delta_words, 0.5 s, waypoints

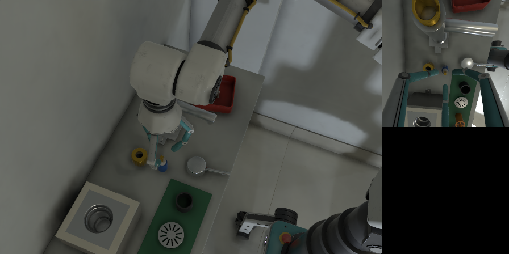R -37 744 370, 0 100 0, 70 0 -72, 42, tips 0 -27 200, 24 14 199, -24 14 199. Base. Camera 840, 3 86 50, 100 -4 0

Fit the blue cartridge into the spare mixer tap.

R left 1 down 62 tipaway 0 close 1t500500500i500500501m500500501 B500500500
